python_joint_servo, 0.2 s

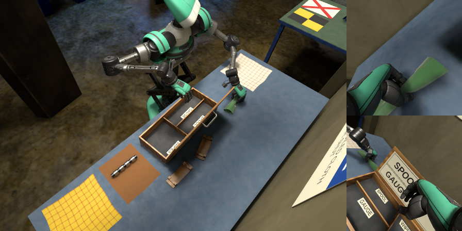R joints 81 102 -53 128 103 -61 4, 412 -318 1085, 8 5 -100, 90 42 10, 17, tips 15 31 125, 21 63 125, 4 62 126, -13 63 121, -28 65 110. L joints 63 33 -68 99 29 -78 64, 564 78 838, 0 0 -100, -100 -5 0, 21, tips 18 -20 126, 21 -56 127, 4 -55 126, -12 -53 122, -28 -50 109. Torso joints 237. Base. Camera 922 -950 2069, -39 41 -82, 71 71 2
right.servo_j([1.413, 1.784, -0.929, 2.231, 1.803, -1.071, 0.070])
right.gripper.move(0.017)
right.move_thumb(0.015, 0.031, 0.125)
right.move_index(0.021, 0.063, 0.125)
right.move_middle(0.004, 0.062, 0.126)
right.move_ring(-0.013, 0.063, 0.121)
right.move_little(-0.028, 0.065, 0.110)
left.servo_j([1.093, 0.573, -1.184, 1.730, 0.501, -1.364, 1.117])
left.gripper.move(0.021)
left.move_thumb(0.018, -0.020, 0.126)
left.move_index(0.021, -0.056, 0.127)
left.move_middle(0.004, -0.055, 0.126)
left.move_ring(-0.012, -0.053, 0.122)
left.move_little(-0.028, -0.050, 0.109)
torso.move(0.237)
base.move(0.000, 0.000, 0.000)

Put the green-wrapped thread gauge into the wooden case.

right.servo_j([1.413, 1.786, -0.930, 2.232, 1.804, -1.070, 0.070])
right.move_index(0.021, 0.064, 0.125)
right.move_ring(-0.012, 0.063, 0.121)
left.servo_j([1.097, 0.579, -1.177, 1.743, 0.508, -1.374, 1.116])
left.gripper.move(0.004)
left.move_thumb(0.018, -0.057, 0.115)
left.move_index(0.019, -0.036, 0.119)
left.move_middle(0.004, -0.046, 0.123)
left.move_ring(-0.012, -0.050, 0.120)
left.move_little(-0.027, -0.050, 0.110)
